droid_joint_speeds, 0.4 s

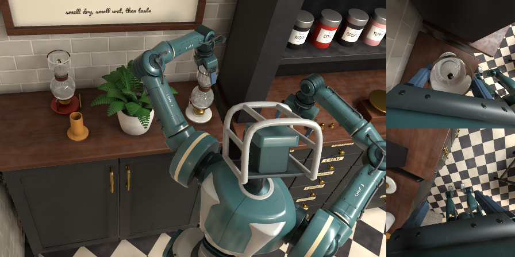R joints 117 7 -90 81 116 -97 76, 414 37 278, 0 0 -100, 0 -100 0, 110. L joints -17 127 10 89 -49 68 -25, 471 440 244, 24 -11 -96, -47 -88 -1, 85. Torso joints 453. Base. Camera -652 -120 1315, 59 30 -75, 58 -80 14

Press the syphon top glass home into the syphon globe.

[0.00, -0.01, 0.00, -0.02, 0.00, 0.00, -0.01, 0.00, -0.05, -0.01, -0.01, 0.01, -0.01, -0.04, 0.00, 0.35, -0.001, 0.000, 0.000, 0.000]
